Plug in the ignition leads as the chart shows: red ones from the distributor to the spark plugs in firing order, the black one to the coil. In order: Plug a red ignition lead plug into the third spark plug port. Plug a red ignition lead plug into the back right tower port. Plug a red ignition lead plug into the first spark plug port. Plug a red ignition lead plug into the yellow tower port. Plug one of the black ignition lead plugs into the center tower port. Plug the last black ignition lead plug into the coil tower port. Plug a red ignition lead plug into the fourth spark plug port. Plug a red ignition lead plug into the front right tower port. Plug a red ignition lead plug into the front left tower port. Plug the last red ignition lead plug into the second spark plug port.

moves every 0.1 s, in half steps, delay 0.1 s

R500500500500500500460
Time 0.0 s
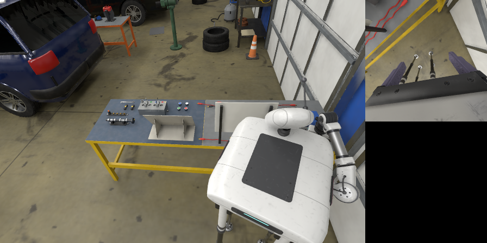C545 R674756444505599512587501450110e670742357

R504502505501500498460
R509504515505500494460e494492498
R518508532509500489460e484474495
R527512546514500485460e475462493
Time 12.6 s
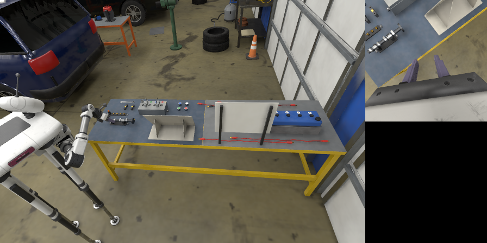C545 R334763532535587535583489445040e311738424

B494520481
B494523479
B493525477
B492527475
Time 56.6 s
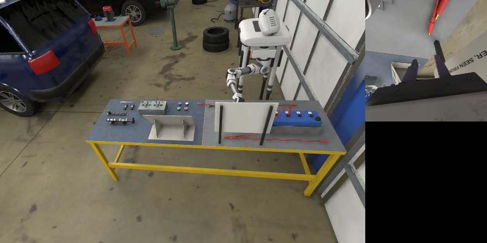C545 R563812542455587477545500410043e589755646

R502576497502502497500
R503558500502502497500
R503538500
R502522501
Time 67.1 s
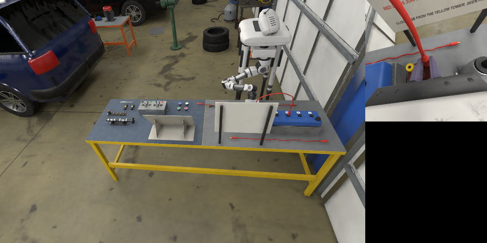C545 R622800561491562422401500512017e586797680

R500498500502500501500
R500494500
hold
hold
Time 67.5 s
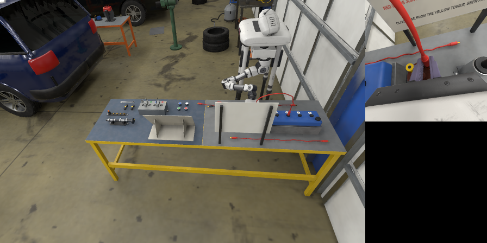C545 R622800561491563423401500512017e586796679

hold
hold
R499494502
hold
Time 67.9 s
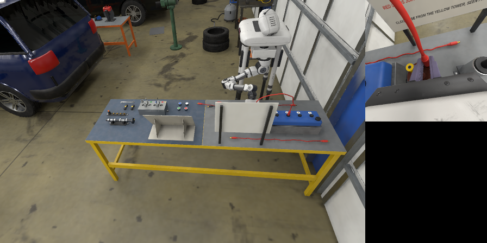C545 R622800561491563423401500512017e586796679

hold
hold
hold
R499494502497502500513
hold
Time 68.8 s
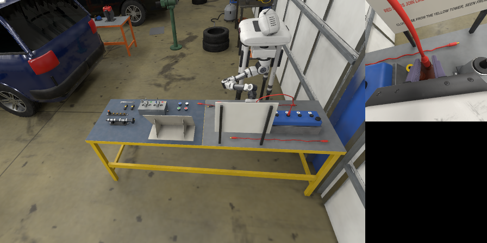C545 R622799561490562422401500513030e586796680

R503490515501498498508
R506480532502496501500
R508474549502492501500
R509480563505484504500
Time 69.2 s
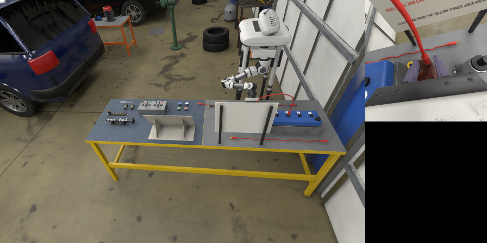C545 R623796566491563423401499511038e585795685

R510488569508474503500
R513496565509468505500
R512500560511464506500
R523502543509464507500
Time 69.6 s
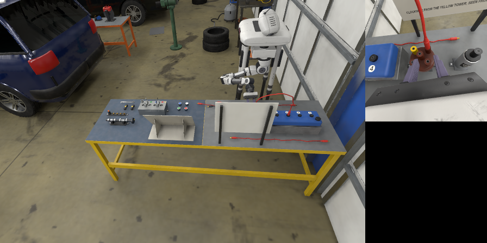C545 R625794580504567426400496491038e584792699

R540500526509464507500
R560500511511462506500
R576500500511462506500
R584502497511464506500
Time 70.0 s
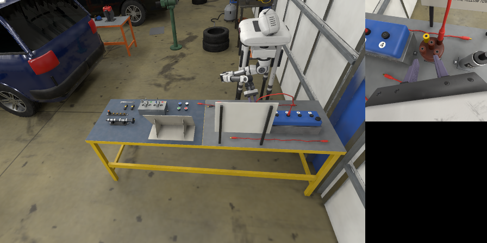C545 R635794585519572434407492464038e583787695

R588500500509464507500
R589500503508464506500
R589500506509464505500
R588500507511464506500
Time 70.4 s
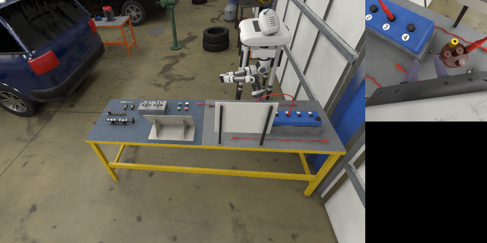C545 R654794586532578446421490440038e581781680

R586498506509464507500
R585500505509466507500
R583500504509466507500
R582500502509464505500
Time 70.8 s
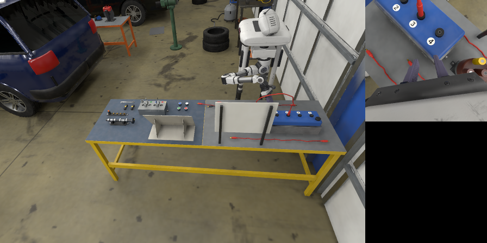C545 R673794588539584462440492420038e583774661

R580500501509464505500
R577500499509464507500
R578498497509464507500
R575498498508466506500
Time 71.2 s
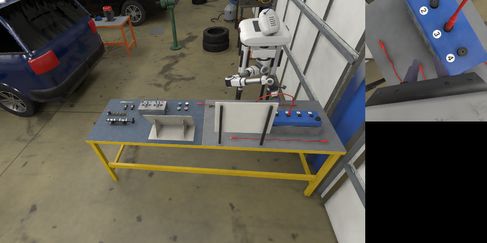C545 R690794588543588479465495407038e592768641

R570500498508468506500
R554500499508474503500
R537498498506484502500
R518498499502492501500
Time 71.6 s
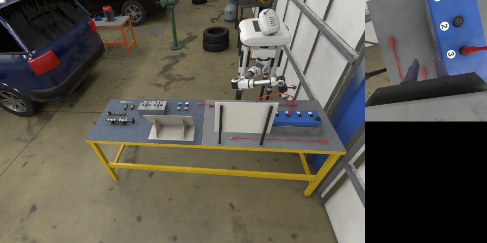C545 R704794588542590494486500401038e601765628

R507500501
hold
hold
hold
B500502500
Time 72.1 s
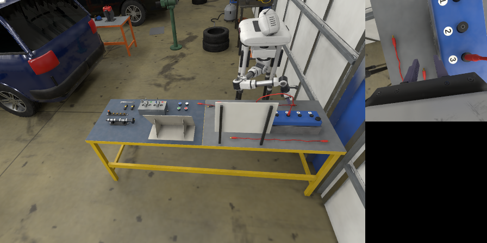C545 R706794588542591495488500401038e601765627

B499506500
B499512501
B499519501
B499524501
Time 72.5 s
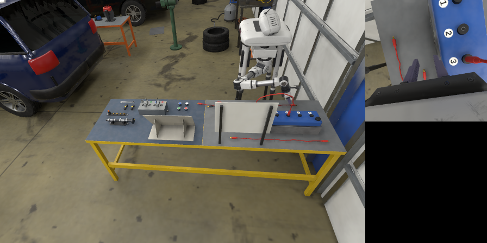C545 R709794588542591495488500401038e606765627

B499529502
B498533502
B498536502
B498538502
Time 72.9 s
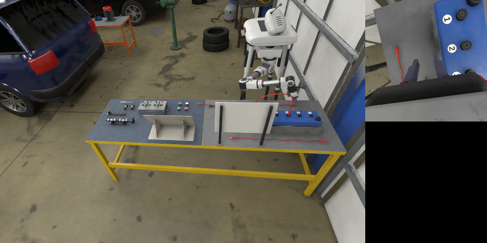C545 R723794586542591495488500401038e621765625

B498540502
B498541502
B498541502
B498540502
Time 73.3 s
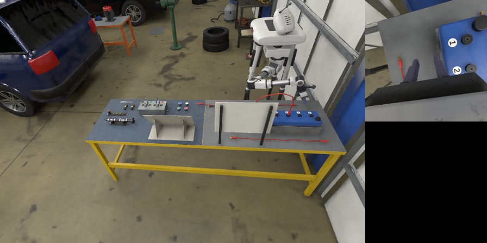C545 R742794585542591496489500401038e640765623

B498539502
B498536502
B499532502
B499527501
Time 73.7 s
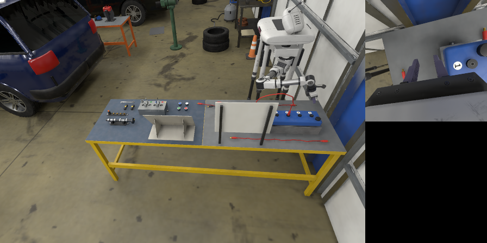C545 R760794584542591496490500401038e656765621

B499523501
B499518501
B499512501
B500506500
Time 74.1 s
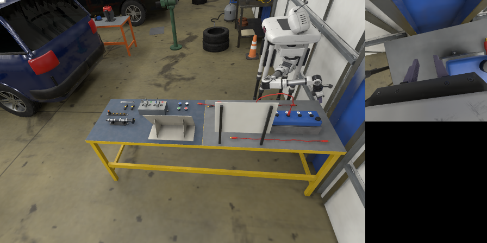C545 R770794583542591496490500401038e665765620

hold
hold
hold
hold
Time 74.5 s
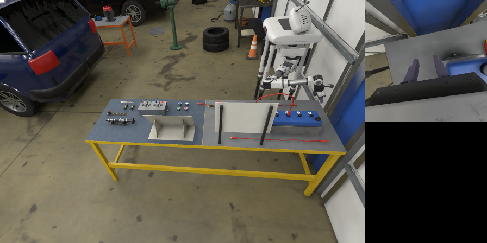C545 R770794583542591496490500401038e665765620

R497496485
R491492465
R485488441
R481484417
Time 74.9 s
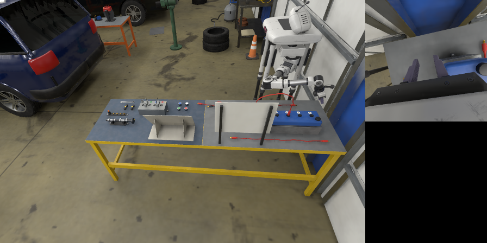C545 R769793578542591496490500401038e667765619

R479486403
R478492397
R480502396
R484510394
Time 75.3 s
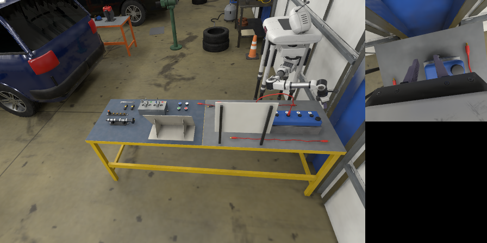C545 R765790556542591496490501401038e673763612

R485514392500502500500
R485518392
R484518394
R485520395
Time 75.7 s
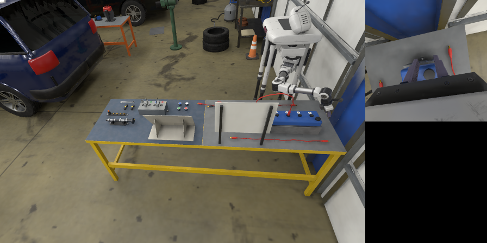C545 R762793532542590497490501401038e685762604

R488528405
R490542421
R493566447
R496588472497502500500
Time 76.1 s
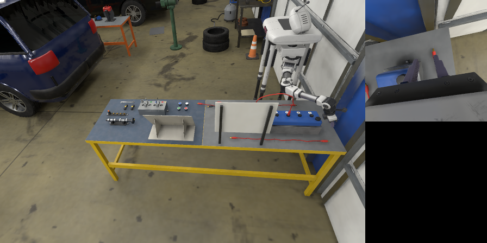C545 R759800514542591496489501401038e699764597

R499596489
R498592496
R498572499
R500552500
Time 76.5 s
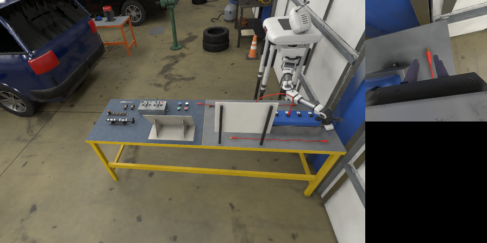C545 R759820511542590495489500401038e699773598

R500530500
R500514500
hold
hold
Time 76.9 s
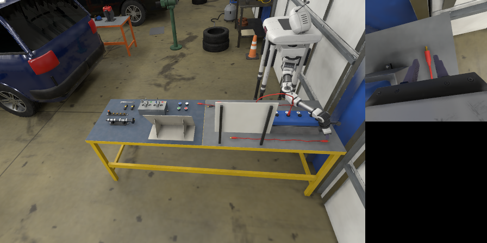C545 R759826511542590495489500401038e699775598

R500500500
hold
R500502500
R503514500
R505526496502502501500
R508542496
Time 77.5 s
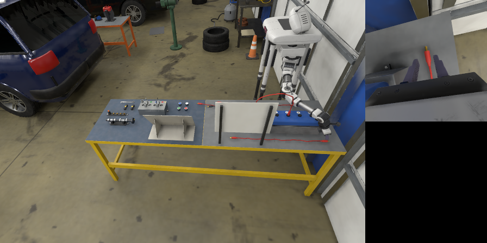C545 R759829511542591495488500401038e701776598

R511552496499502502500
R510550497
R506538499500502500462
R504522498
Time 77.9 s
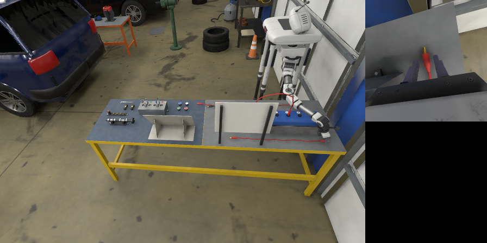C545 R761839510541591494487500401038e703781597

R503512500
hold
hold
hold
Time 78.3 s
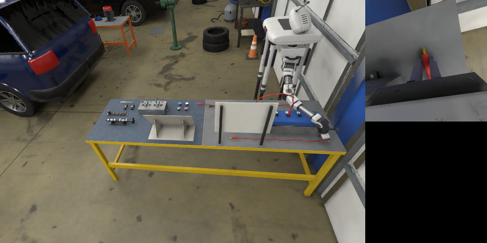C545 R762840510541591494486500401017e704782597

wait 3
R497488500
R494474501499498502500
R490454500497496508500
R484436501495492516500
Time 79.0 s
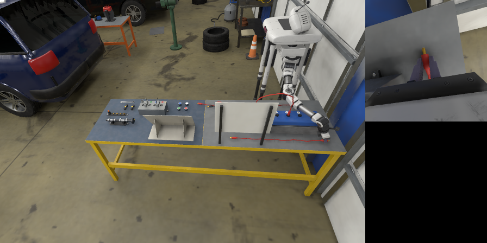C545 R761837510540591494487499401017e702779597

R483422499492488524500
R486418499491486528500
R488416499491484531500
R491414498490484533500
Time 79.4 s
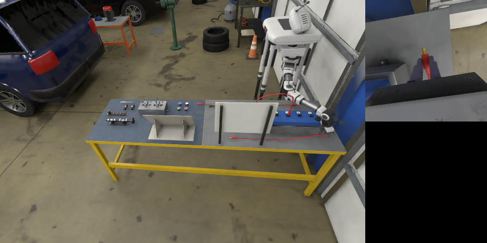C545 R758820510524597491497491400017e702765596

R492412497490484533500
R494414498490484533500
R492420504487484533500
R492428514487484533500e505450504
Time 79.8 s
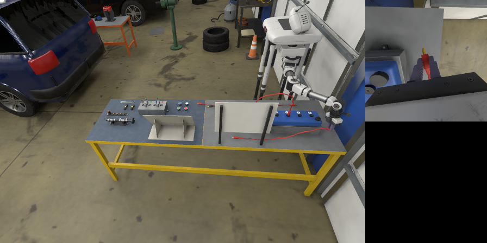C545 R756801510501599484513484402017e706751595

R491446534490484533500
R493464555490484533500
R492478569490484533500
R493484578490484533500
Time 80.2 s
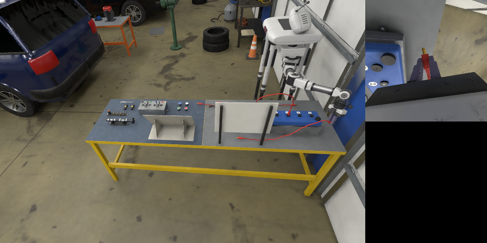C545 R754791519480594473529479407017e701742599

R493488581490484533500
R495488582490484533500
R495486582490484533500
R496486580491484531500
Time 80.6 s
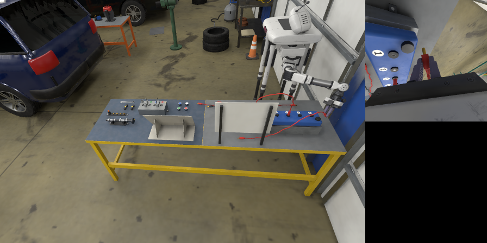C545 R753788537462584461546480413017e695732604

R498486582491486531500e499466514
R496486580490486533500
R495488572490484533500
R490492558490484533500
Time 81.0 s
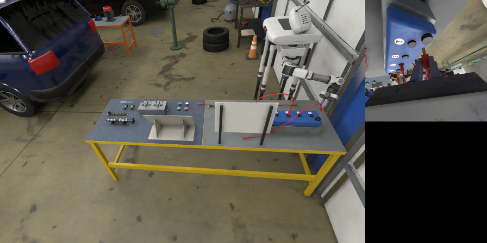C545 R751785554449569449560486421017e696724608

R480500525490486533500
R469508491490486533500
R463514469491486528500
R467516461491488521500
